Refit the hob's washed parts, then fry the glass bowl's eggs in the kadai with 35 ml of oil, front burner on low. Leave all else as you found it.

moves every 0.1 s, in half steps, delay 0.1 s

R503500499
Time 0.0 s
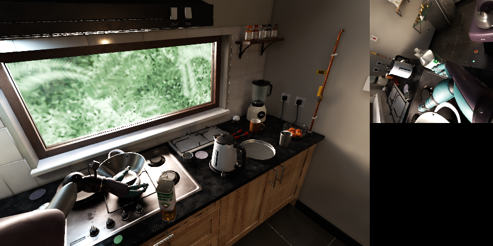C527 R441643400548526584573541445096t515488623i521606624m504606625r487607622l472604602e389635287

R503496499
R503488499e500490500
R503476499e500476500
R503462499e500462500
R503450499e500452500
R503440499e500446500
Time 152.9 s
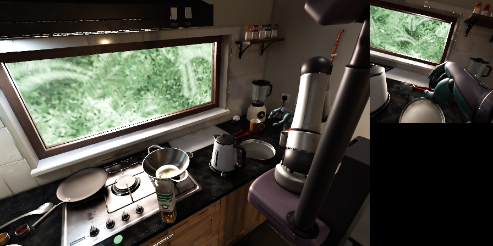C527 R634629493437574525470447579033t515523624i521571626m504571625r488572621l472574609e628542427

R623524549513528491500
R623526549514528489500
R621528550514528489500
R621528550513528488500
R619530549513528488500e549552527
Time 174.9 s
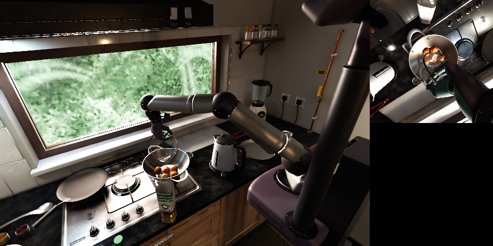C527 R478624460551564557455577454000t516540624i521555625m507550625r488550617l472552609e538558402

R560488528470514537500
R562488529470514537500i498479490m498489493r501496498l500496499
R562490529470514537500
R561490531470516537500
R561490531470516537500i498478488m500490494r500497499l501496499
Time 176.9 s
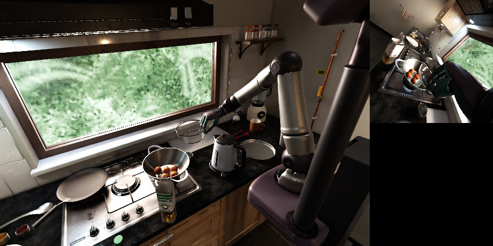C527 R527626463457590492413457477000t517542624i521558626m506550625r488549617l474551609e593533415

R584486498489530535500
R594468518494538526500i498475487
R604456534497542519500
R612452545500544509500
R620458552500544504500i499474487l501497498
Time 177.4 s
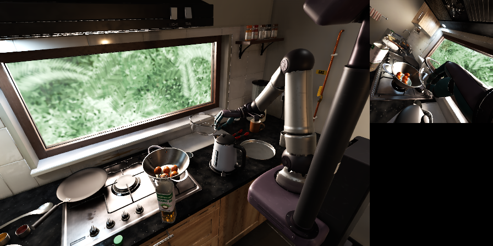C527 R546619468441581502419441503000t517542624i520557625m506550625r489549618l474550609e600530410

R622468555501542503500
R627474555501540503500
R627482555501538503500
R629486554500536500500
R629494554500534500500
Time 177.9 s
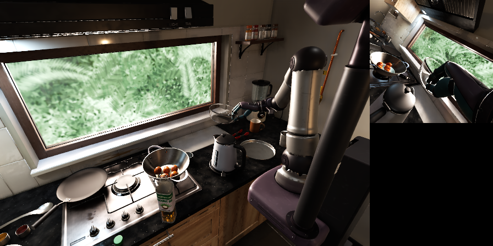C527 R573614481444580519424440527000t517541624i521557625m506550625r489549618l474551608e605529407

R630496552500532500500
R629502552502532501500
R629506552502532501500
R629510552502532501500
R629512552502530501500e527524552
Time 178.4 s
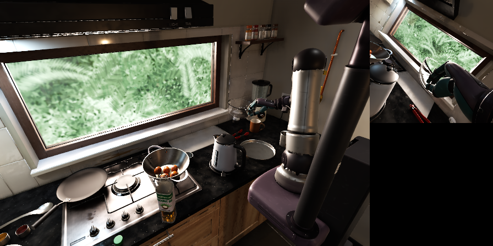C527 R600615494450581531432441544000t517541624i521557626m506550625r489549618l474551608e610532415

R629514550502530501500r500498499l500498499
R628518549502530501500
R628522549502530501500
R626524548502528501500
R626528548503528499500
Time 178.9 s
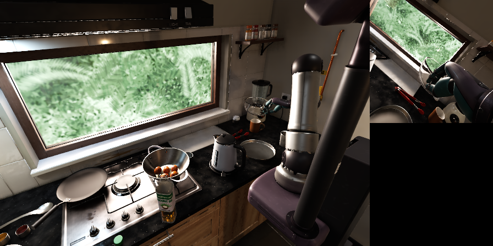C527 R627620506457581541444441558000t517541624i521557625m506550625r488549618l473551608e618539426

R626530548503528499500
R624534547503530499500
R622536546502528501500
R621540544502528501500
R621542544503528499500e550558543
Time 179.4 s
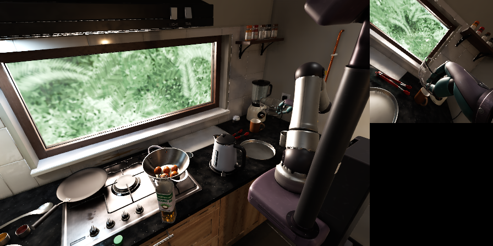C527 R654628518466581548456441568000t517541624i521557625m506550625r488549618l473551608e629549436

R621546544503530499500
R617550543503530499500
R616554541503530499500
R614558540503530499500
R613562539503530499500
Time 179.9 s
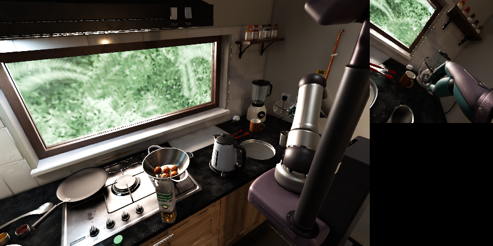C527 R680640528478581554471441576000t517541624i521557625m506550625r488549618l473551608e641563444

R609568537503530499500
R605576535503528499500
R599582534503524499500
R588586529503520499500
R574588526503516499500e541604512
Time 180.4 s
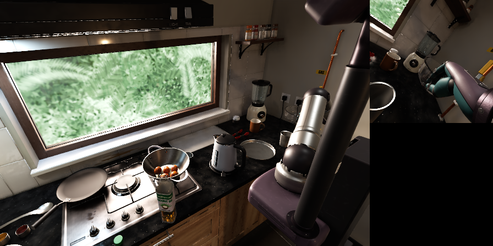C527 R703657537488581557486442580000t517541624i521557626m506550625r488549618l473551608e653583448

R550588516
R529588510504506497500
R510588503
R503586499503502499500
R499576497
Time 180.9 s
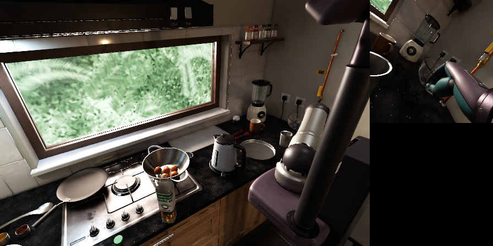C527 R710677540491581558490441580000t517541624i521557625m506550625r488549618l473551608e659601450

R499564497t496535479i498473486r500498500
R499548497
R499536497
R499520497504500497500i498474487r501496499
hold
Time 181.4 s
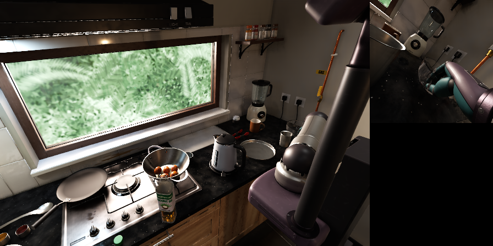C527 R710688540491581558490441580000t517541624i521557626m506550625r488549619l473552608e661610449

hold
Ri498473486
hold
R499496497
Rt496536479i497474487m499490495
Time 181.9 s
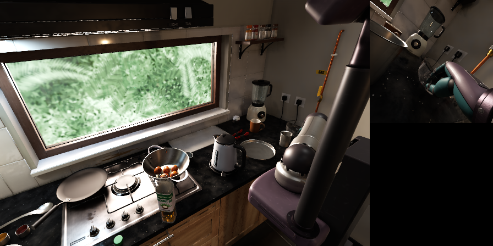C527 R710688540491581558489441580000t517541624i522557626m506550625r489548619l473552608e661611449

R499498497
R499500497m500492496r500496498
Rm500494497
hold
hold
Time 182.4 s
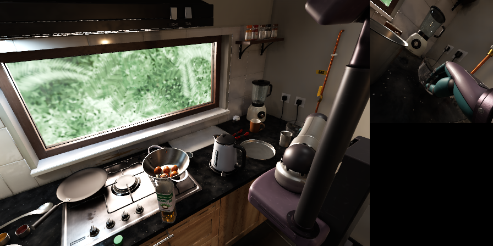C527 R710689540491581558489441580000t517541624i522557626m503550625r488548619l473552608e661611449

R497498496499500497500m501496498r501495497
R494500495496500498500
R492500494495500497500
R492500494494500499500m501495497r501496498
hold
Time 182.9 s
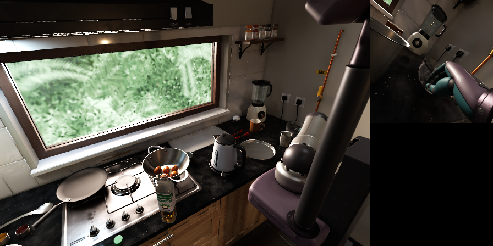C527 R709689539492583556489444582000t517541624i522557626m504550625r489548619l474552608e660609450

R495500497498500499500
Rm501494496r500497498
hold
hold
R499500497499500502500t497528486i498480491m500495498r500497499l499498499
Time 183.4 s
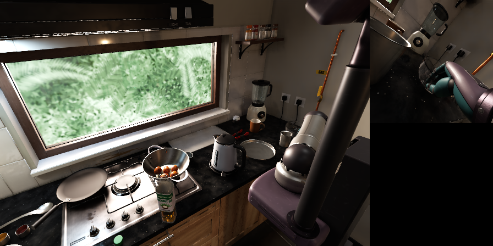C527 R709689539493584555489445583000t517541624i522557626m504550625r489549619l474552608e660609450

Rt498510496i499493497m500498499r500499500l500499500
Rt500499500i499501500m500501500r500501500l500501500
R496500498500500500500t499498500i499504500m500503500r500503500l499502500
Rt499496500i500505500m500505500r500505500l499504500
Rt498483500i500516499m500522501r499521502l497520500
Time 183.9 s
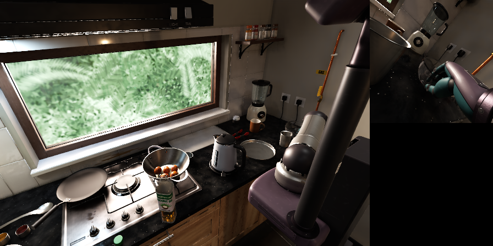C527 R708690539493584554489446583005t518538624i522561626m504554625r488552619l474555609e660609450

Rt498474500i500526498m500522500r500524502l498528500
Rt498480500i499524497l498525499
Ri499507500m500510499r500512500l501511499
Ri499496501m500506500l501502500
hold
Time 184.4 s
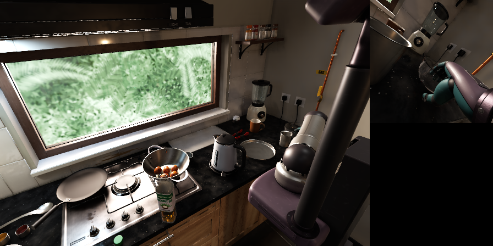C527 R708690539493584554489446583053t515514624i521584625m504579625r488580621l473584609e660609450

hold
R499494497i500499500l500499500
R499478493507502499500
R500460487515504501500
R499440479521508502500e501452494
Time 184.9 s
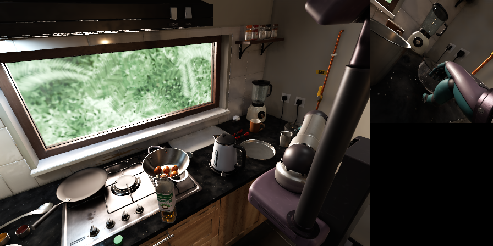C527 R708687538493582557490443581052t515513624i521581625m504580625r488581621l473583609e660606450

R500428473523508503500
R497416470517506502500
R495406466511504501500
R480392468498500499500
R462382469487496498500
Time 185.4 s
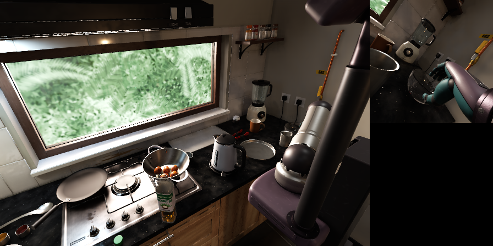C527 R708669533495575566494434575052t515513624i521581625m504580625r488581621l473583609e658590447

R442376477476494499500
R429380480471494499500e410372492
R415390482470494498500
R403402480468494497500
R391416476468494497500
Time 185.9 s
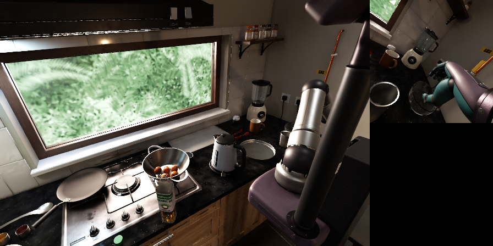C527 R693646528494586550490450586052t515513624i521581625m504580625r488581621l473583609e640563444

R381428474471494496500
R375440473472494497500
R371448471475494496500
R371454471477494497500
R370458470479494498500e409440445
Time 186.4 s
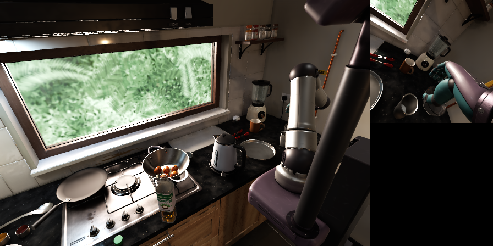C527 R667633521495595532485468594052t515513624i521581625m504580625r488581621l473583609e619545435

R368460469479494498500
R368464469481494497500
R368468469483494498500
R368472469483494498500
R366474468486494497500
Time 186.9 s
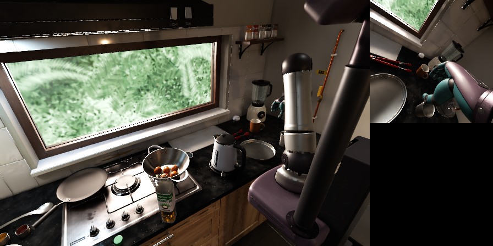C527 R639626514496598518481481596052t515513624i521581625m504580625r488581621l473583609e603534420

R366476468486496497500
R367478466487496498500
R367480466489496499500
R366482468489496499500
R366484468492496498500
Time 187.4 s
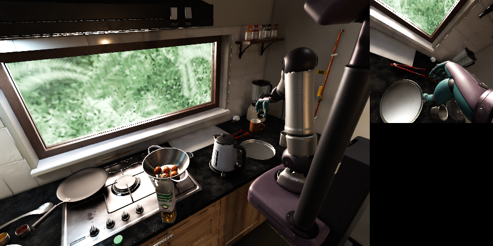C527 R611622507498600510477490597052t515513624i521581625m504580625r488581621l473583609e596529404

R366486468492496498500
R369486467494496499500
R367488466494496499500e482496460
R369490467496496500500
R370492468496496500500
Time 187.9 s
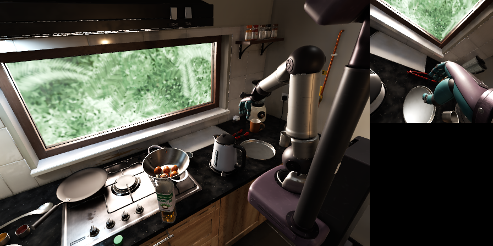C527 R582619499499600505474495597052t515513624i521581625m504580625r488581621l473583609e593527393

R377494469497496501500
R396496474497496501500
R421496478
R455498486
R481498493
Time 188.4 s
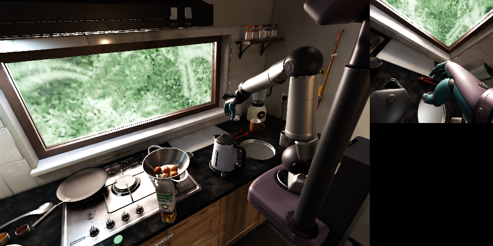C527 R561619494499600503472497596052t515513624i521581625m504580625r488581621l473583609e590527390

hold
hold
hold
hold
hold
